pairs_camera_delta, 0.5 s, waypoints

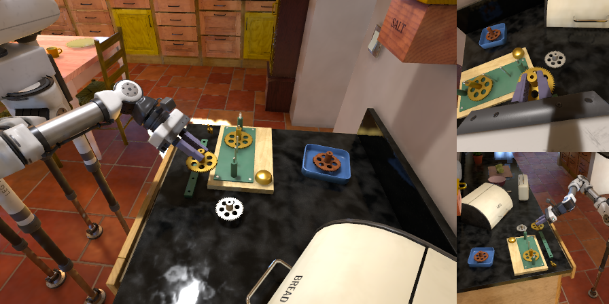R -72 3 643, 77 60 20, -29 62 -73, 18. Base. Camera 546, 0 -76 -65

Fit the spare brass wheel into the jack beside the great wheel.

position x=+98 y=-90 z=+78 rotation rx=+0.2 ry=-11.9 rz=-10.6 grip=-18 | base forward=+0 left=+0 turn_left=+0.0
